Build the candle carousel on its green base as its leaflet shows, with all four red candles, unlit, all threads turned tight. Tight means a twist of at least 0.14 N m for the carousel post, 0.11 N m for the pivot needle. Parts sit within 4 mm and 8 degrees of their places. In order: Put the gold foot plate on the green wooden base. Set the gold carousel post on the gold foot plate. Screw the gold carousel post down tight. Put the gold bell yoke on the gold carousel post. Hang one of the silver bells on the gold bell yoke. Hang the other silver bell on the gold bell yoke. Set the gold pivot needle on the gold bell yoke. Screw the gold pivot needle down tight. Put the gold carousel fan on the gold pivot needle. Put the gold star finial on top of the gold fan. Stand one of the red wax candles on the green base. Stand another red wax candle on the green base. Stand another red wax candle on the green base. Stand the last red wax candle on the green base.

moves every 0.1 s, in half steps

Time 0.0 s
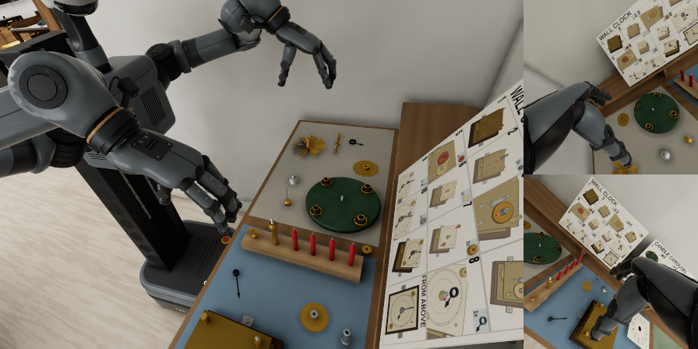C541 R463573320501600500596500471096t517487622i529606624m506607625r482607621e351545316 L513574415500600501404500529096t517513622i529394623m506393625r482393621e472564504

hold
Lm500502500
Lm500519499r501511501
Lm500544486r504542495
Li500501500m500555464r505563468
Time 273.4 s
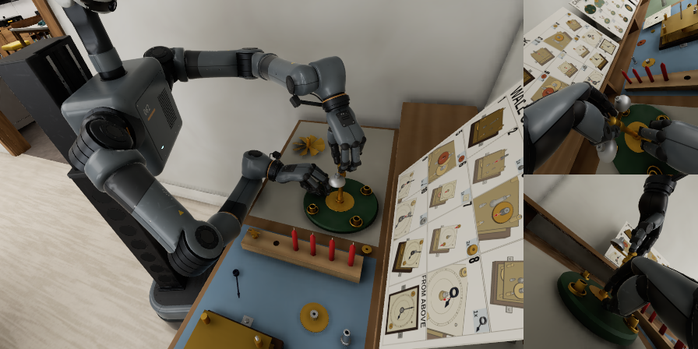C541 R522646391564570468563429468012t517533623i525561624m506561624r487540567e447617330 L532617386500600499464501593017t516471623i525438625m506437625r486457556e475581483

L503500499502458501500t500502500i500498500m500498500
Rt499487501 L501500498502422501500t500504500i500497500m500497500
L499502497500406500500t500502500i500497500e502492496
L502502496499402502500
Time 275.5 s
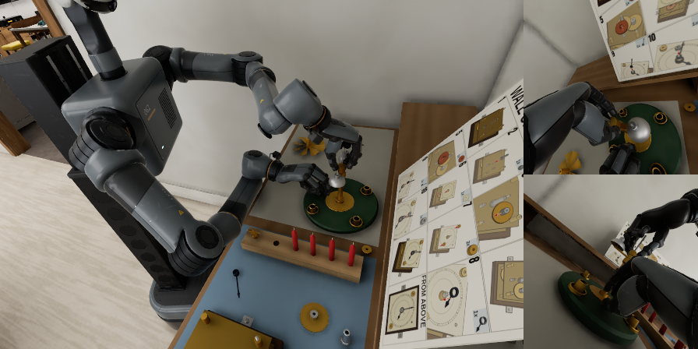C541 R522646392564570468563429468011t517533623i525561624m506561624r487540567e447617330 L532617385500600500403500474017t517471623i525438625m506438625r487459567e475579464

Lt501489497i500506498m500503498r500500497
Lt500492499i500505499m500503499
Lr500500497
L503500499500508500500r500500497
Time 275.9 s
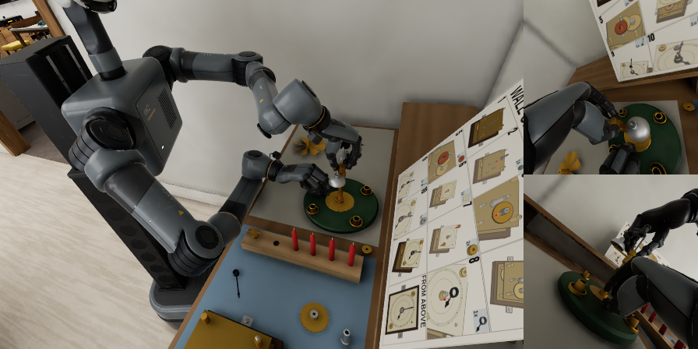C541 R522646391564570468563429468011t517533623i525561624m506561624r487540567e447617330 L532617385500600500403500475014t517469624i525438625m506438624r487459563e475579464

L501500498500542500500t501493498r500500497
L500502500500578500500
L499502502498596499500t501492497m500505498r500500497e505506578
L499500502498598499500t501491497i500505498
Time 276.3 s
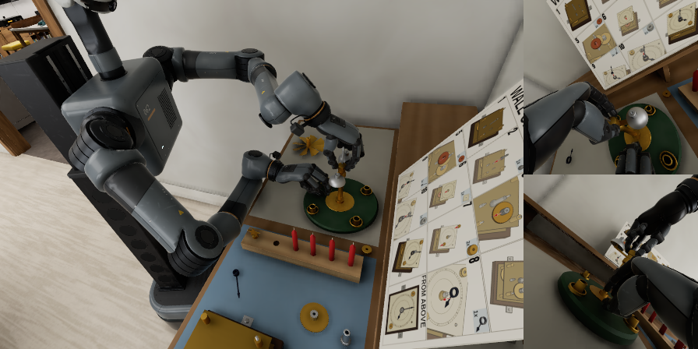C541 R522646391564570468563429468011t517533623i525561624m506561624r487540567e447617330 L532617385500600500403500524014t517469623i525439625m506437624r487459560e476580476

L499500502498596499500t501490497i500506498r500499497
L501502503498598499500m500505498
Rt499488503 L501500503500596500500
L501500503500590500500r500499499
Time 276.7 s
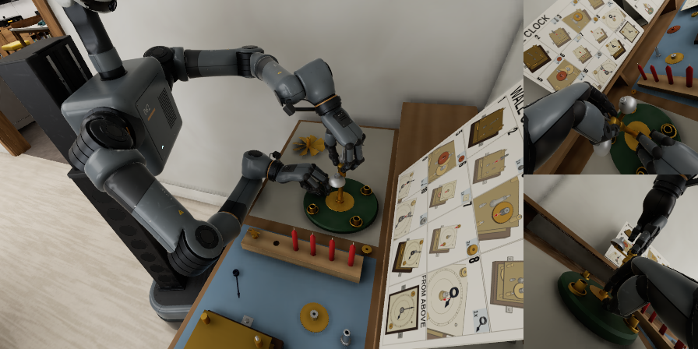C541 R522646391564570468563429468011t517533623i525561624m506561624r487540567e447617330 L531617386500600501444500583014t517468623i525439625m506437624r487458557e475580484

L502500501497558501500
hold
hold
Rt499487501 L503500499500500500500
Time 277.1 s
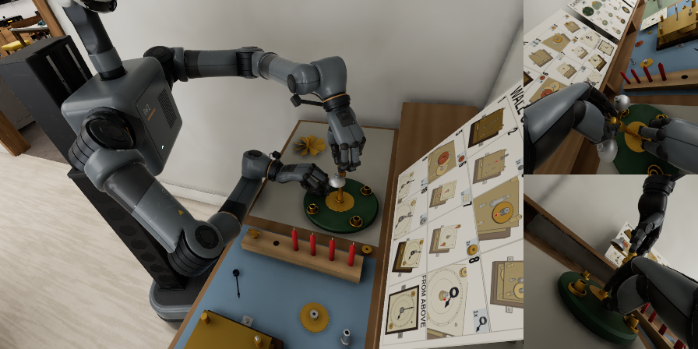C541 R522646392564570468563429468011t517534624i525561624m506561624r487540567e447617330 L531617386500600499467500595014t517468623i525439625m506437624r486458557e475581483

hold
Rt499486501
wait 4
L504500502
hold
Lt500491498m500506498
hold
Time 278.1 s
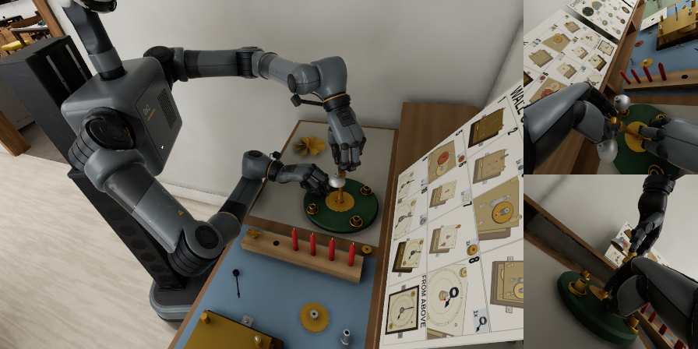C541 R522646391564570468563429468012t517533623i525561624m506561624r487540567e447617330 L532617386500600499468501595014t517468623i525439625m506438624r486458557e476581483

L503500499502498501500t500495499i500503499m500503499
L503500499502494501500t500499500i500501500m500500499
L503502499500494500500t500501500i500499500m500499500
Rt498487503 L502502501i500498500m500498500
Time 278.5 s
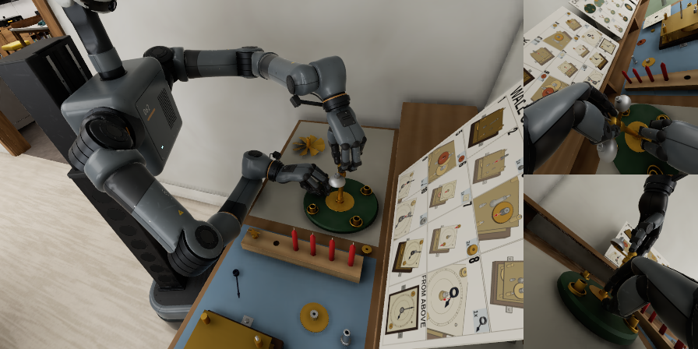C541 R522646391564570468563429468012t517533623i525561624m506561624r487540567e447617330 L532617386500600500465500593017t517470624i525438625m506437624r486458557e476580482

L502502501500480500500t500501499i500498500m500497500e499508506
L503502499502440501500t500502500i500497500m500497500e496520507
Rt498487502 L502502496501410503500
L500502496499402502500t500501500
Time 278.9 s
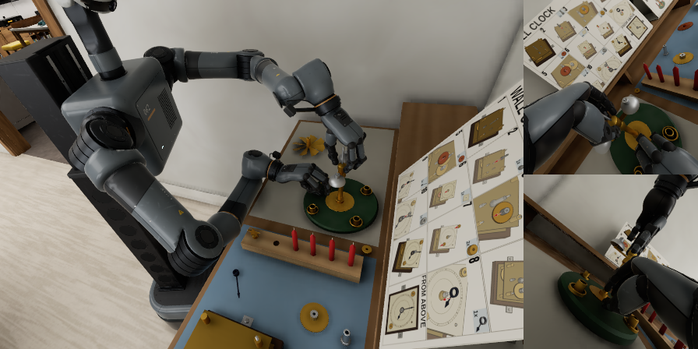C541 R522646392564570468563429468011t517533624i525561624m506561624r487540567e447617330 L532617386499600500424499565021t517472623i525434625m506433624r486458557e475583483

L502502496500400500500t500501500i500498500r500501502
L503502495500400500500r500501505
L503502495502398501500t500501500r500502506e499486427
L504502497502398501500t500501500r500501506e497474414
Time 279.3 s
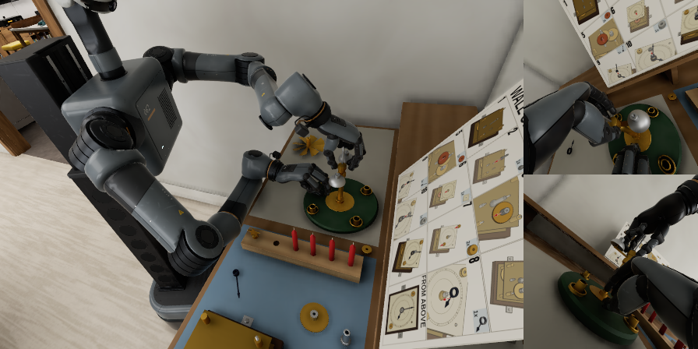C541 R522646392564570468563429468011t517534624i525561624m506561624r487540567e447617330 L533617385500600499400500495023t517473623i525433625m506433624r487459562e475582472

L503502499503418499500
Rt499486501 L501502498503458499500
L500502500r500500501
Lr500500501
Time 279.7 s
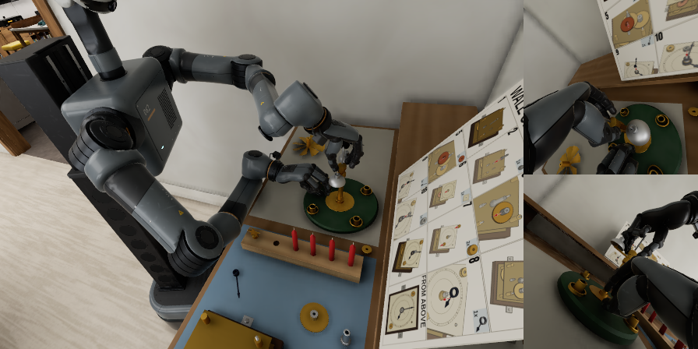C541 R522646391564570468563429468012t517533623i525561624m506561624r487540567e447617330 L533617385501600499406500467024t517473623i525433625m506433624r487460565e474580462

Rt498486502 Lr500500502
L501500498
hold
L501500498
hold
L501502498
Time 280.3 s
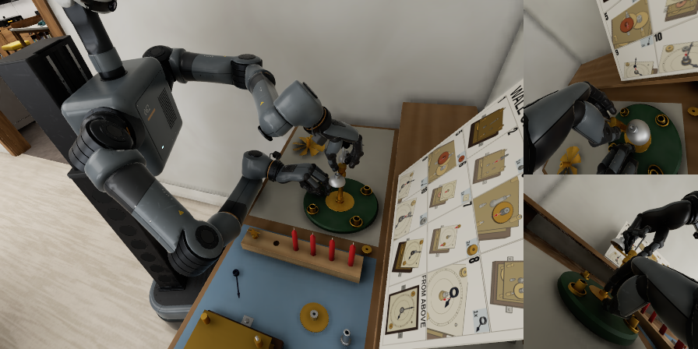C541 R522646391564570468563429468012t517533623i525561624m506561624r487540567e447617330 L533617385501600500405501467024t517473623i525433625m506433624r487459567e474580461

Rt498487502
Rt498487503
Lt500498500i500503500m500502500
L500500500500502500500t500496500i499506500m500505500
L500500500500506500500t500496500i499506500
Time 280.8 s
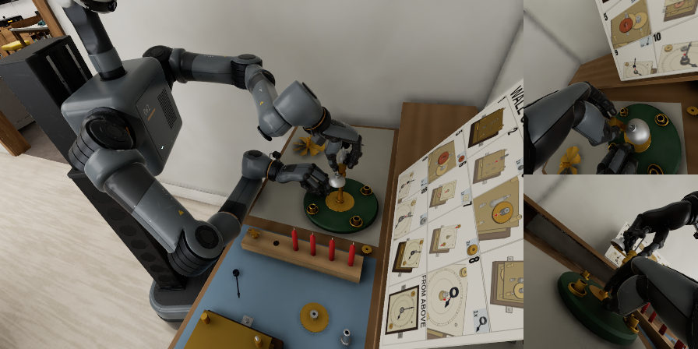C541 R522646391564570468563429468011t517533624i525561624m506561624r487540567e447617330 L532617385501600500405501469018t517471623i525437625m506436625r487459567e474580461

L503502499499508502500t500496500i499506499m500505500
L503502499499506502500t500501500i499507500m500499500
Rt499487502 L500502500502506501500t500497499i500502499m500502499
L500502500500506500500t501492498i500503499m500504498r500500498
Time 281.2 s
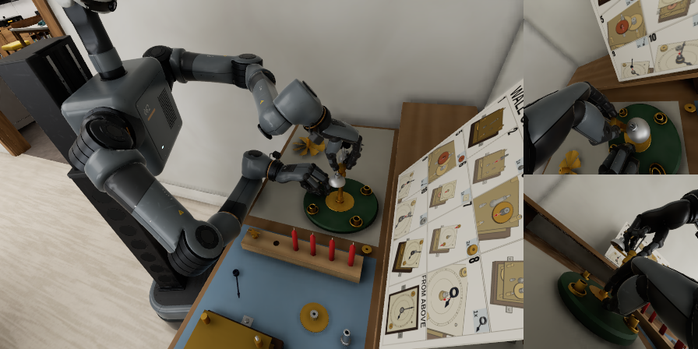C541 R522646392564570468563429468011t517533624i525561624m506561624r487540567e447617330 L532617385500600500404500473016t517470623i525439625m506437625r487459567e474580463

L501502498500504500500t501489497i500504498m500506498r500500497
Lt501492498m500505498
Rt499486501 Lt500493498r500500497
Lr500500497
L502500501500506500500r500500497
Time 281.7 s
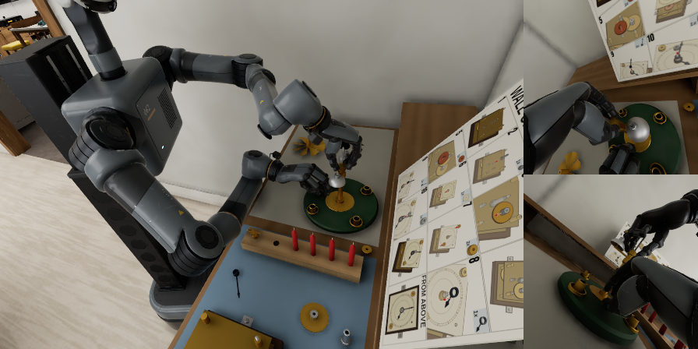C541 R522646391564570468563429468012t517533623i525561624m506561624r487540567e447617330 L532617385500600500403500475014t517469623i525440625m506438624r487459562e474580463

L500500500500538500500t501489497i500505498m500506498r500500497
L500500500500576500500i500506498e507504570
L499500502498594499500t501488497m500507498r500499497
L499500502498596499500t501486496i500506498m500507497
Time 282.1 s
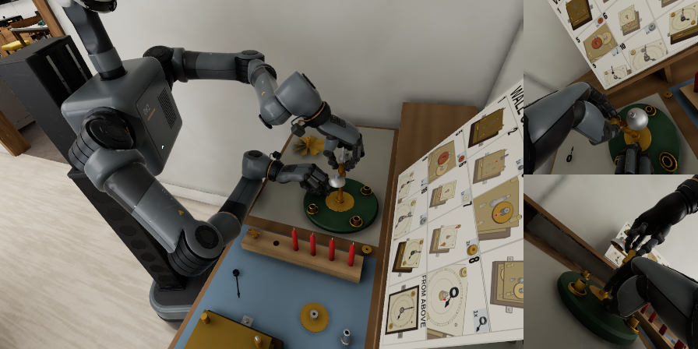C541 R522646391564570468563429468012t517533623i525561624m506561624r487540567e447617330 L532617385500600500402500522013t517469623i525440624m506438625r487459559e476581475

L499500502498598499500t501485496i499507498m500508497e500496559
Rt498488503 L501502503500598500500t501483494i499508497m500509496r500499499
L503500504500598500500
L503500504497594501500r500499499
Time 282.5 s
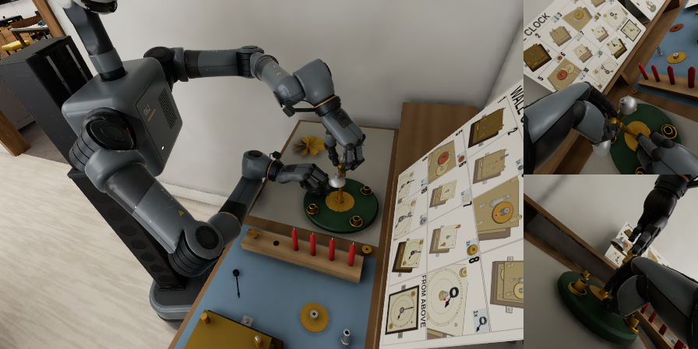C541 R522646391564570468563429468011t517533623i525561624m506561624r487540567e447618330 L531617385500600501443499582012t517468623i525440624m506438625r487458557e475580484

L504500502497560501500t500484495
L503500499497522501500
L503500499500504500500
Lt500486496i500506498m500508497
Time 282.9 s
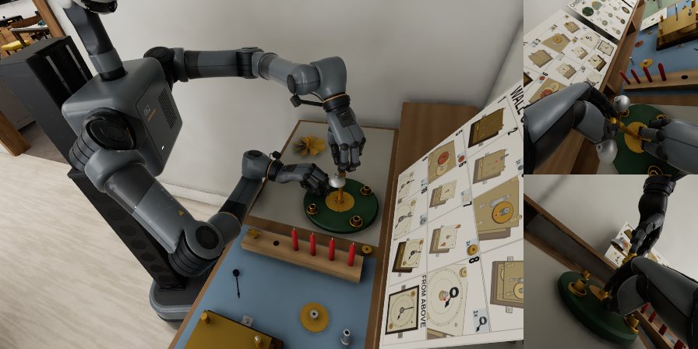C541 R522646392564570468563429468011t517533624i525561624m506561624r487540567e447618330 L531617385500600500468500595013t517468623i525441624m506438624r486457556e476581482

Lt500491498i500504499m500505498
L504500500500496500500t500497499i500501499m500502499
L504500502500494500500t500500499i500499500m500499500
Rt499486501 L504502502499494502500t500501500i500499500m500499500
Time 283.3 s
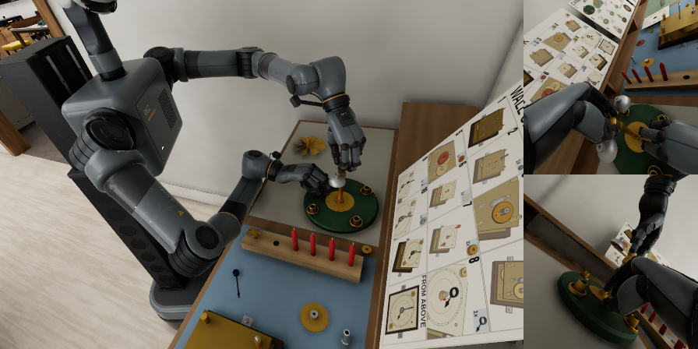C541 R522646391564570468563429468011t517533624i525561624m506561624r487540567e447618330 L531617385500600500465500594015t517470623i525439624m506437625r486457556e476581482

L503502499499492502500t500501500i500499500m500498500
L503500499502464501500t500502500i500498500m500498500
L503502499502426501500t500502500i500497500m500497500
L501502498500406500500t500502500
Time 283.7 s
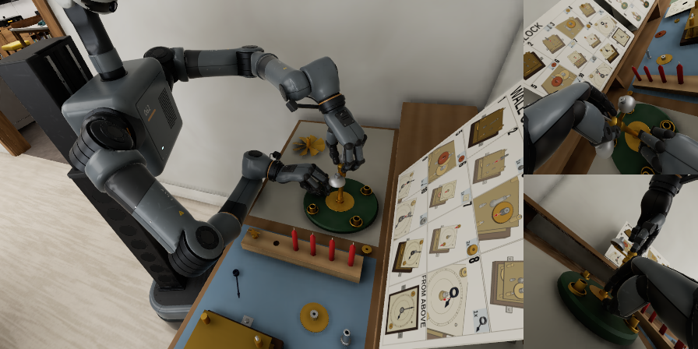C541 R522646391564570468563429468012t517533623i525561624m506561624r487540567e447618330 L532617386500600500439499580020t517472623i525437624m506434625r486457556e475580484

Rt498487503 L500502496500402500500t500501500
L501500494500400500500i500498500r500501502
L503502495501400503500r500501505
L504502497501400503500i500498500r500502506e498492417
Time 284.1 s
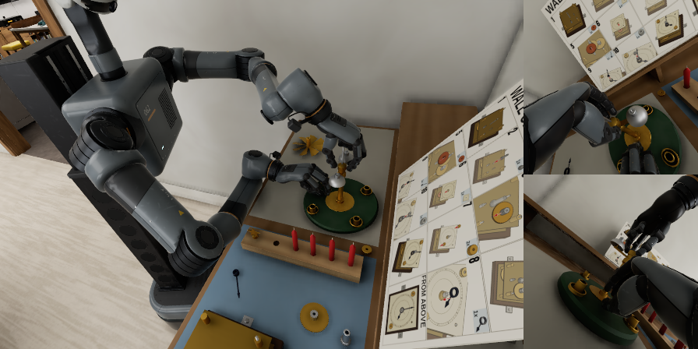C541 R522646391564570468562429468011t517533623i525561624m506561624r487540567e447618330 L532617385500600499401500516022t517473623i525434624m506433625r487458559e476581475

L503502499502400501500r500502506
L500502500503432499500r500501505
Rt499487502
L500502500502496501500
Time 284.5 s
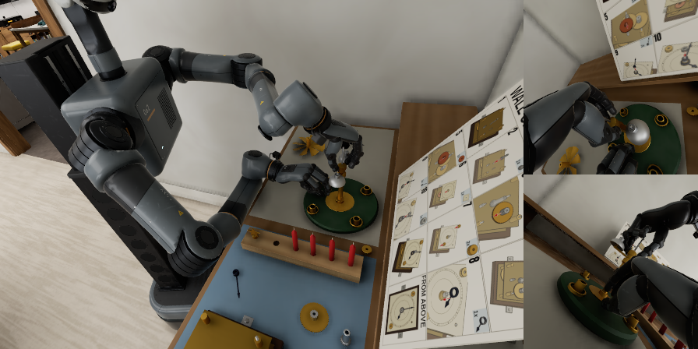C541 R522646391564570468562429468011t517533624i525561624m506561624r487540567e447617330 L533617385501600499405500468023t517473623i525433624m506433625r487460565e474580462

Lr500500501
Li500501500m500502500r500500501
L501502498500502500500t500496500i500504500m500505500
L503502499500506500500m500505500
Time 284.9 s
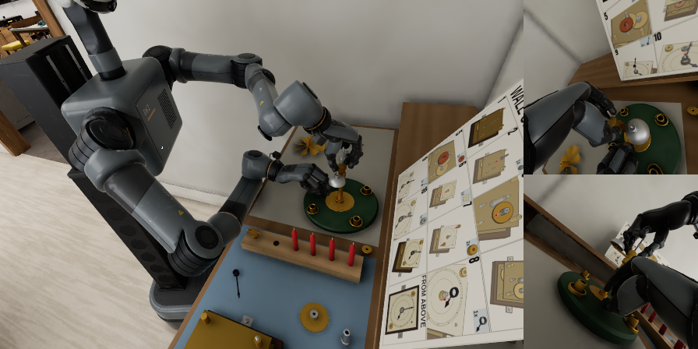C541 R522646391564570468563429468011t517533624i525561624m506561624r487540567e447617330 L532617385500600500405500468021t517472623i525435624m506435625r487460566e474580462

L502502501500508500500i500504500m500506500
L502502501500506500500t499502500i500504500m500500499
L503502499500506500500i500504500
L501502498500508500500i500505500m500499499
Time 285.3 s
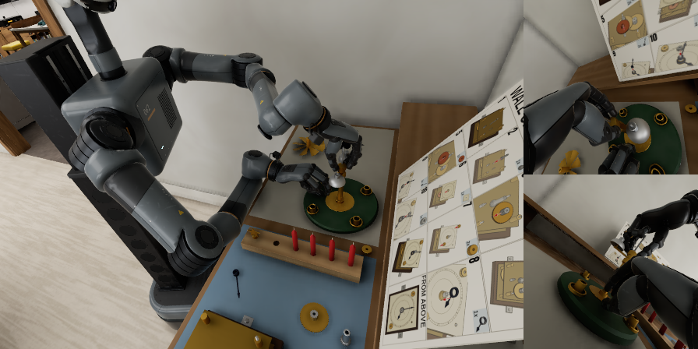C541 R522646391564570468563429468011t517533624i525561624m506561624r487540567e447617330 L533617385501600500404501473018t517472623i525439625m506437624r487460567e475580463

Lt500497500i500501500m500503500
Lt501493499i500502499m500505499r500500498
Lt501494499i500501499m500504499r500500497
Li500502499
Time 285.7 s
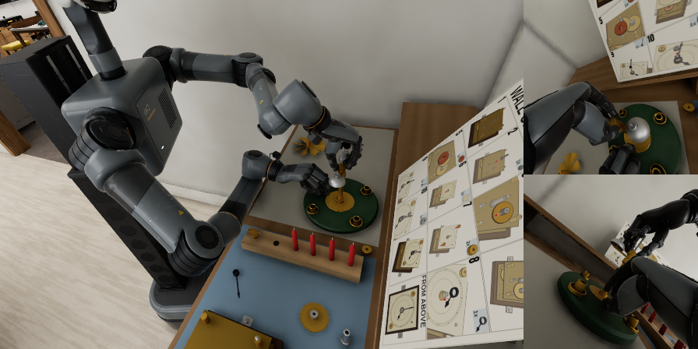C541 R522646391564570468563429468011t517533624i525561624m506561624r487540567e447617330 L533617385501600500403501475015t517470623i525440625m506438625r487460565e475580464

Lt500494499i500503499m500504499r500500497
Rt498487501 Lt500493498r500500497
Lm500504498r500500497
L502502501r500500497
hold
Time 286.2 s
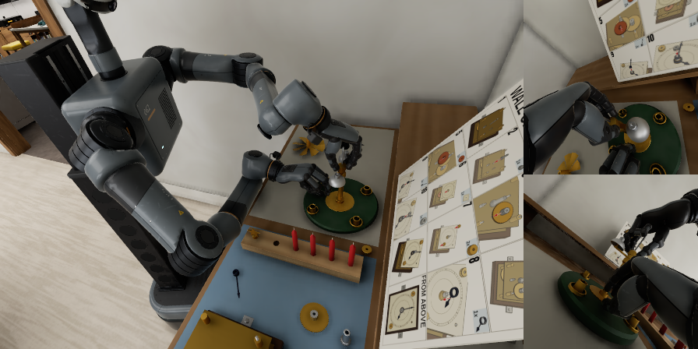C541 R522646391564570468563429468012t517533623i525561624m506561624r487540567e447617330 L533617385501600500403501475015t517470623i525440624m506438624r487460560e475580464

Lt501494499r500499497
hold
hold
Rt498488503 L500500500500542500500t500492498i500504499m500505499r500499499e507496542
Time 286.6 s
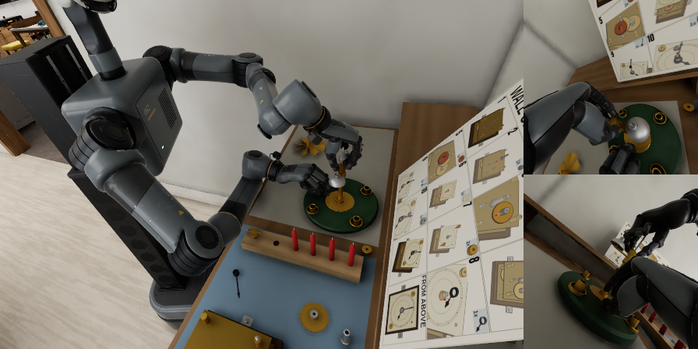C541 R522646391564570468563429468012t517533623i525561624m506561624r487540567e447617330 L532617385501600500402500479015t517470623i525440624m506438624r487459557e475580464

L499500502500582500500t501489497i500505498m500506498
Rt498488503 L498502504500596500500r500499499
L499502502500598500500t500488496i499507497m500507497
L499500502498598499500t499487496i499509497m500508497e499498556
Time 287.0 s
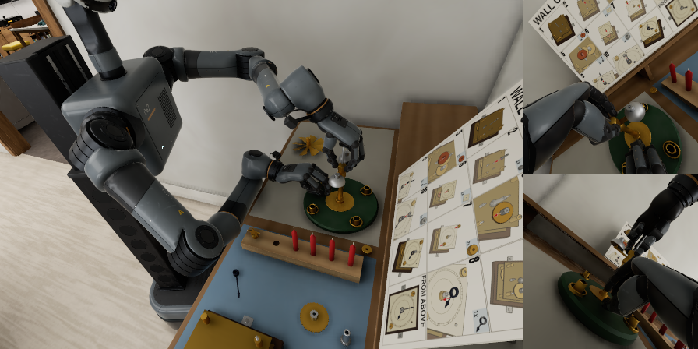C541 R522646392564570468563429468011t517533624i525561624m506561624r487540567e447617330 L532617385500600501413500549013t518468623i525439624m506439624r486458556e476581479

L499500502498598499500t499486495m500508496
L500500504498596499500
Rt499487502 L501502503497590501500
L502500501497558501500t498487496i499510497
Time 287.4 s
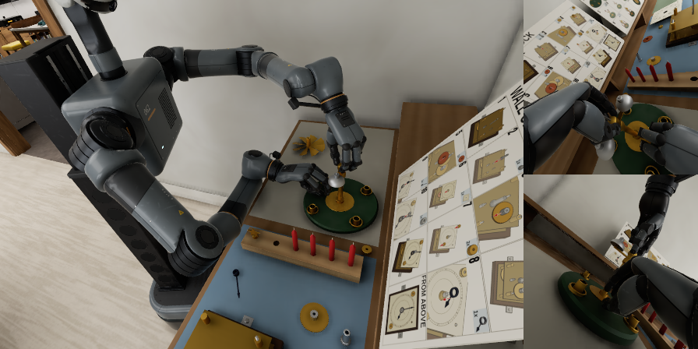C541 R522646392564570468563429468011t517533624i525561624m506561624r487540567e447617330 L532618386500600500463500593012t520468623i525438624m506439624r486458556e476580484

L500500500500524500500
hold
hold
L502500501499496502500t497489497i500507498m500507498
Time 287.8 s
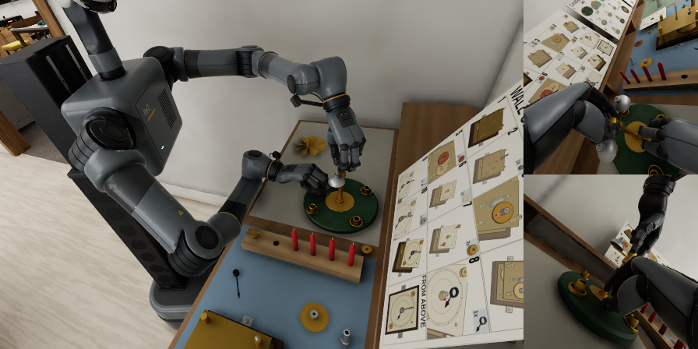C541 R522646391564570468563429468011t517533624i525561624m506561624r487540567e447617330 L531617385500600500467500595012t519468623i525440624m506439624r486458556e476580482

L501500503499492502500t499496499i500502499m500503499
Rt498487501 L501502503500494500500t501500500i500499500m500499500
L500502500500492500500t500501500i500499500
Rt498486501 L500502500502460501500t500502500i500499500m500499500e498508508
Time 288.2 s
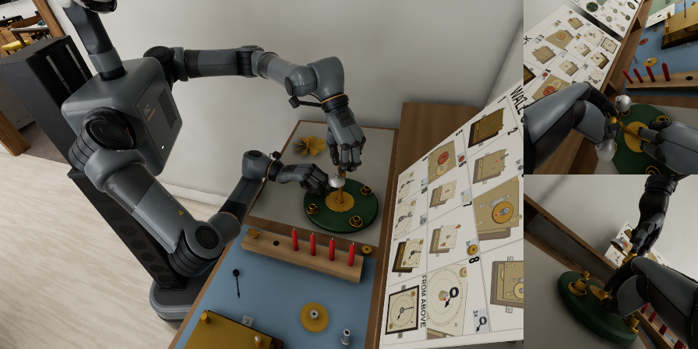C541 R522646391564570468563429468012t517533623i525561624m506561624r487540567e447617330 L531617386500600500458500591016t520469623i525438625m506436625r486458556e476580483

L501502498502424501500t500503500i500498500m500498500
L501500498500406500500m500499499
L504500497500400500500t500501500i500499500
Rt498488503 L502500496499398502500
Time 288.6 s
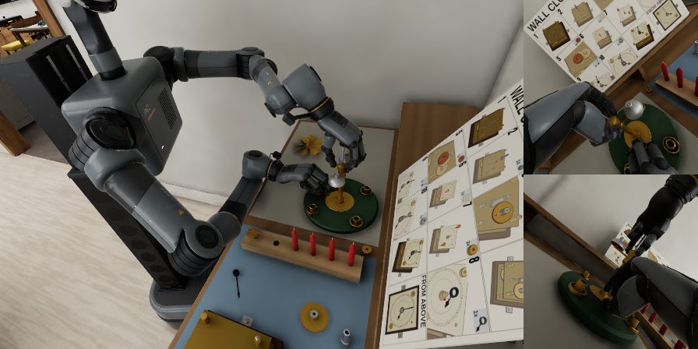C541 R522646391564570468563429468012t517533622i525561624m506561624r487540567e447617330 L532617385500600500409500541020t520471623i525436625m506435624r486458556e475581481

Rt499488503 L504502497500400500500i500500499
L504502497502400501500
L504502497502402501500e492488407
L501502498502438501500
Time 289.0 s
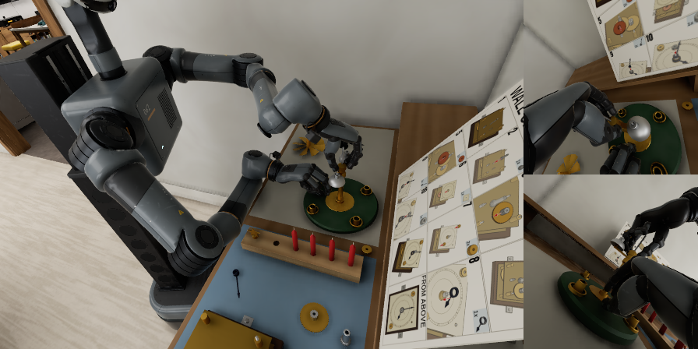C541 R522646391564570468563429468011t517533623i525561624m506561624r487540567e447617330 L532617385501600499404500472020t520471623i525436624m506435624r486458556e475581465

L501500498502476501500t499500500i500498501m500499501r500501503
L502500501502496501500t498501501r500501505
Li500498501m500499501r500501505
Lt498500500i500502500m500502500r500501508
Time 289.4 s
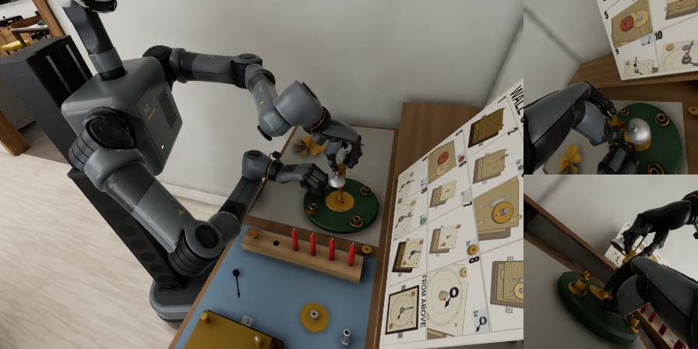C541 R522646391564570468563429468011t517533623i525561624m506561624r487540567e447617330 L532617385500600500406500467022t518472624i525434625m506434625r487459562e474580462

L501502498500504500500t499495500i499505500m500505500
L503502499500506500500i499506500m500505500
L502502501500506500500t500495500i499505500m500505500
L500502500500506500500t500498499i500501499m500501499
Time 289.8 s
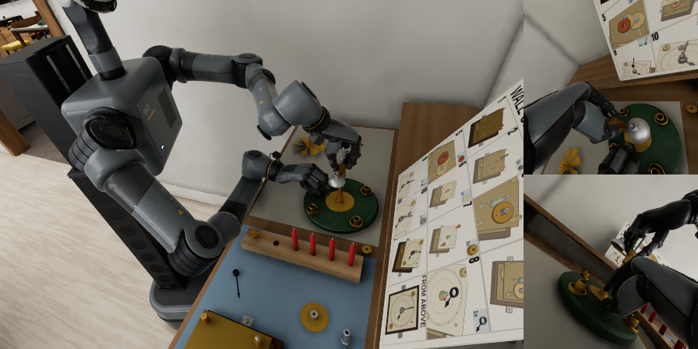C541 R522646391564570468563429468011t517533623i525561624m506561624r487540567e447617330 L532617385501600500404501471015t517469624i525438625m506438625r487459567e474580463

L500502500500506500500t500493497i500503498m500503498r500500498
L502502501500506500500t501489497i500506498m500505498r500500497
L503500499500504500500t501489497m500506498
Lm500505498r500500497
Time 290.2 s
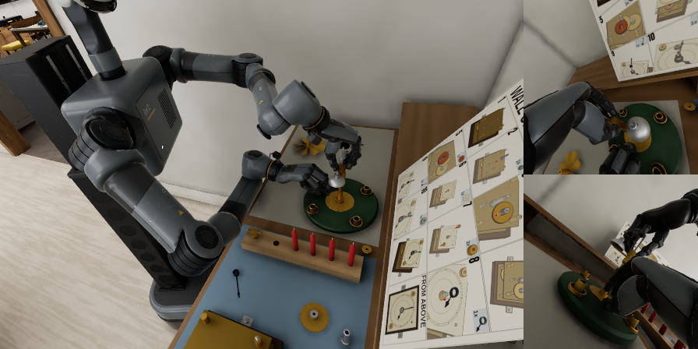C541 R522646391564570468563429468011t517533623i525561624m506561624r487540567e447617330 L532617385501600500403501474014t517468623i525438625m506438625r487459564e475580464

Lr500500497
Lr500500497
L500500500499506502500t501488497i499506498m500505498r500500497
L500500500500538500500t501484495i499509497m500507497r500500497
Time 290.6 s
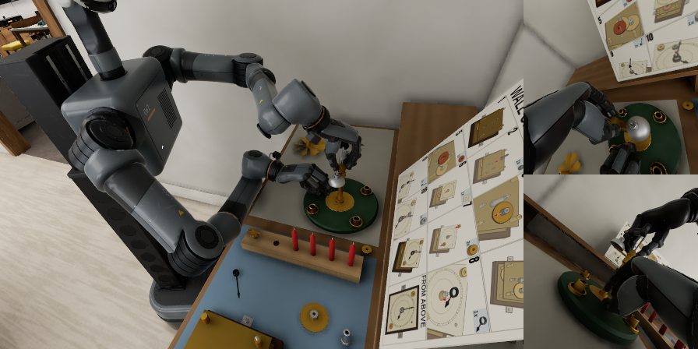C541 R522646391564570468563429468011t517533623i525561624m506561624r487540567e447617330 L532617385500600500402500480013t518468623i525438625m506438624r487459560e475580464

L500500500500576500500t501483495m500508497
L500500500500594500500r500499498e503502582
Rt498488502 L500500500498594499500r500499498
L500500500498562499500t496485495
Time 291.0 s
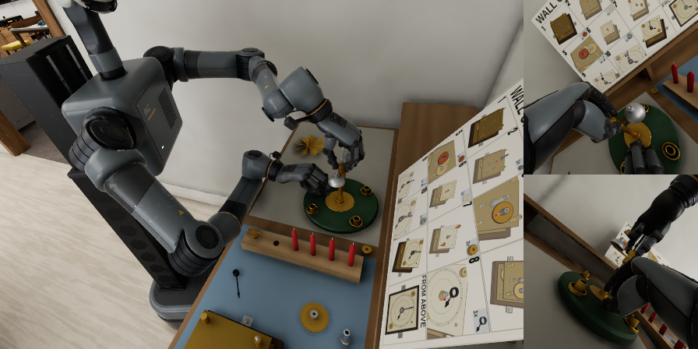C541 R522646391564570468563429468011t517533623i525561624m506561624r487540567e447617330 L532617385500600500410500543011t522466623i525439624m506438625r487458557e476581479

hold
Lm500509496r500499499
hold
Rt498487502 L502500501500502500500t494486494
hold
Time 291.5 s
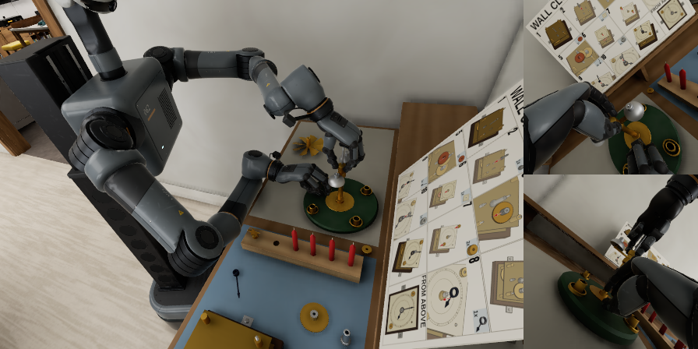C541 R522646391564570468563429468011t517533623i525561624m506561624r487540567e447617330 L532617385500600500412500547011t521466623i525439624m506438625r486457556e475582481

L502500501500498500500t496492498i500504499m500505498
L503500499500494500500t500499500i500501500m500501500
L501500498500494500500t502500500i500499500m500499500
L501502498t502500500i500499500m500498500
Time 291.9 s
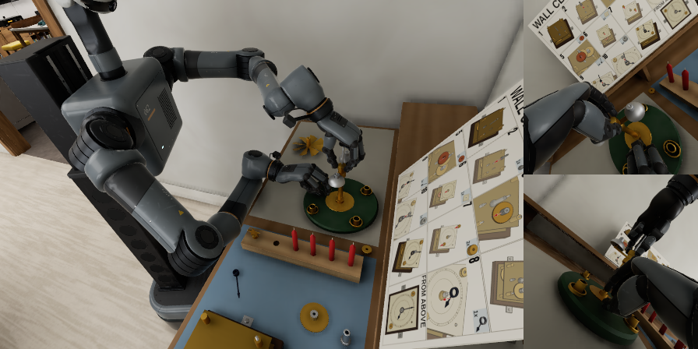C541 R522646391564570468563429468011t517533623i525561624m506561624r487540567e447617330 L532617385501600500410501544015t521469624i525438625m506437625r486457556e476582480

L501502498499482502500t501501500i500498500m500498500
Rt499487502 L503502499501444503500t501502500i500497500m500497500
L504502497501416503500t501503500i500496500m500496500e501490436
L504502497502406501500m500497500
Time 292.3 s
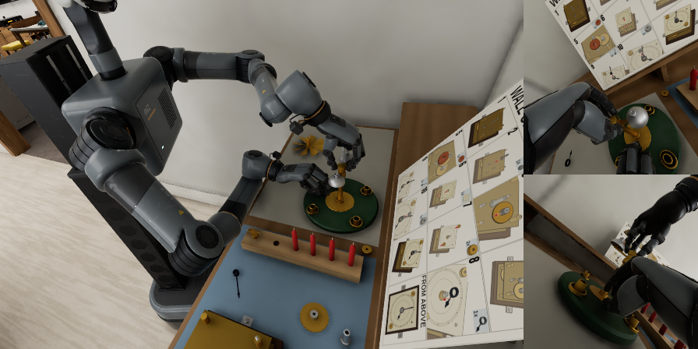C541 R522646392564570468563429468011t517533623i525561624m506561624r487540567e447617330 L532617385499600499400499509020t522471624i525435625m506434625r486457556e476581473

L503502499503420499500t498502500m500499500r500502505
L501500498501458498500t496502500r500501505
Lr500500506
Lt497501500r500501506
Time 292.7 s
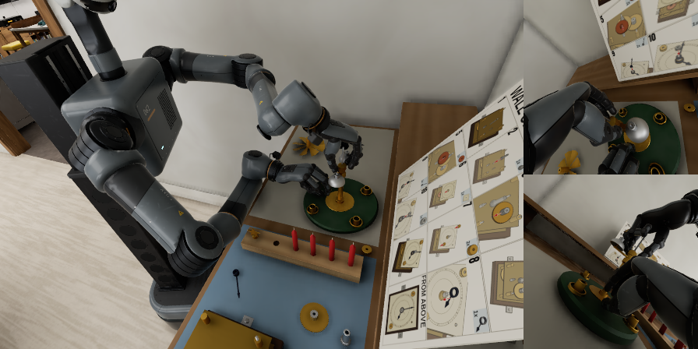C541 R522646391564570468563429468011t517533623i525561624m506561624r487540567e447617330 L532617385501600500404501473024t519473624i525433625m506432625r487459561e474580463

L502502501
Lr500501503
Lt499498500i500503500m500503500
L503502499500502500500t499495500i499506500m500506500r500500501
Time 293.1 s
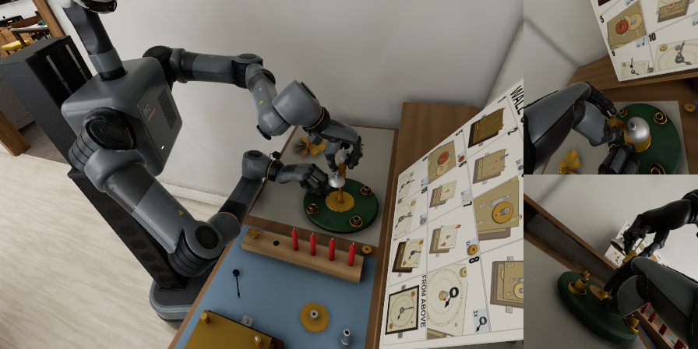C541 R522646391564570468563429468011t517533623i525561624m506561624r487540567e447617330 L532617385501600500404501473023t517473624i525434625m506433625r487460566e475580463

L503500499500506500500t500495500
L502500501499508502500t500495500i499506500m500506500
L500502500499506502500t501500500i499506500m500501500
Rt498487502 L500502500502506501500t500496499i500503499m500503499
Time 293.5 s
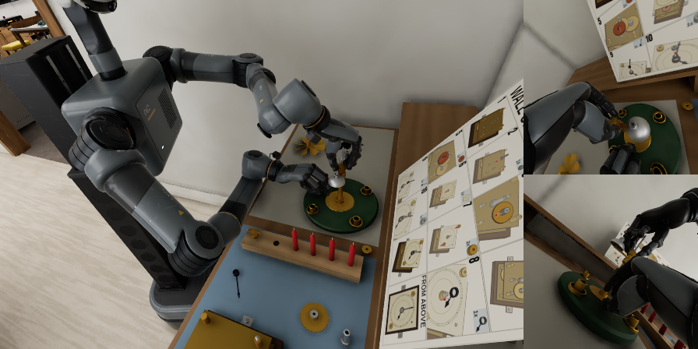C541 R522646391564570468563429468011t517533623i525561624m506561624r487540567e447617330 L532617385500600499403500477016t517470624i525439626m506438626r487460567e475581465

L500502500502506501500t501491497i500504498m500505497r500500497
L500502500500504500500t501487496i500506497m500507497
Lt500490497m500505497r500500497
Lt500493498i500505498m500504498r500500497
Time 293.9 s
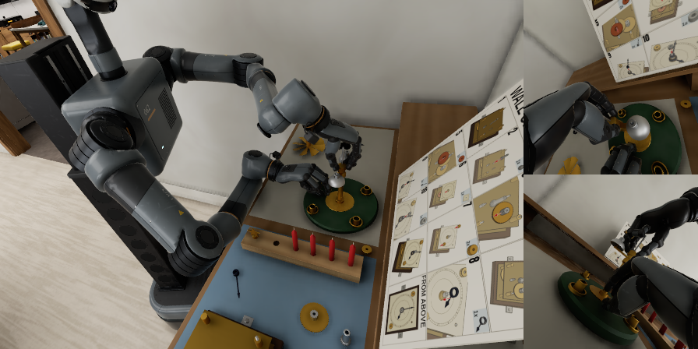C541 R522646391564570468563429468011t517533623i525561624m506561624r487540567e447617330 L532617385500600500402500480014t517469623i525439625m506438625r487460564e475581465

Lr500500497
L501500498500504500500t500491498r500500497
L500500500500536500500t500488497i499507498m500506498r500500497
L500500500500574500500e506500569
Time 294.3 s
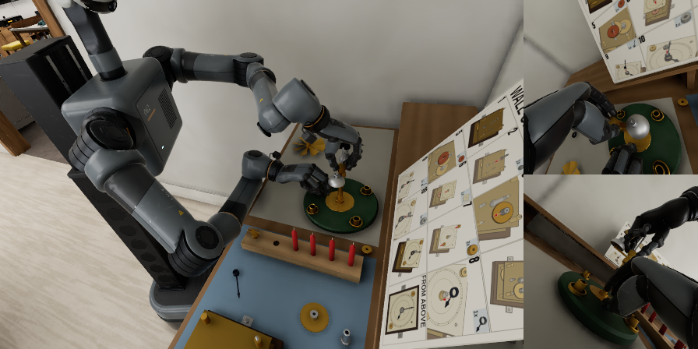C541 R522646391564570468563429468011t517533623i525561624m506561624r487540567e447617330 L532617385500600500400500491014t517468623i525439624m506438625r487460560e475581468

L499500502500592500500r500499498
L499500502498590499500t499487496i499507498m500508497r500499498
L501500503498558499500t497486495i499508497m500509496
Lt496484494i499509497m500510495r500499499
